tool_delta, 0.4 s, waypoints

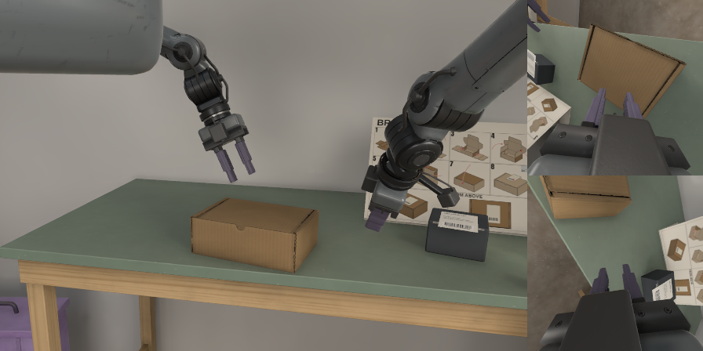R 217 253 765, -4 78 62, 36 -57 74, 28. L -45 210 923, 42 89 -19, -89 45 13, 34. Base. Camera 376, 0 23 97, 100 -2 0

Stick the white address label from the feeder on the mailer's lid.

R406535522438484491500 L486466518470497512500 B500500500
